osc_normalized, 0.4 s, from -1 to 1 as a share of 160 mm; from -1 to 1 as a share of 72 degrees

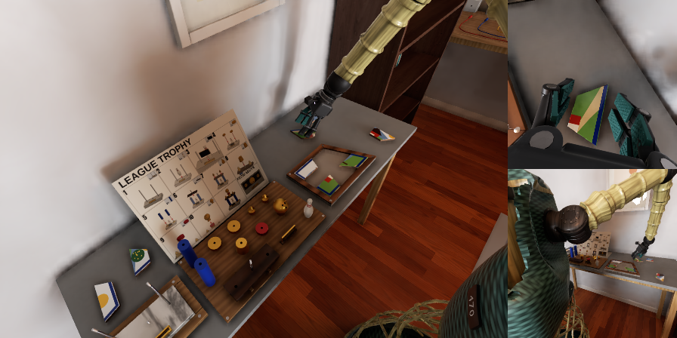R 668 -630 36, 46 25 -85, 48 -88 0, 71. Camera 421 223 755, 35 -58 -74, -90 -44 -8

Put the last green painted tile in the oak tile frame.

[0.005, 0.002, -0.062, 0.000, 0.000, 0.000, -0.26]
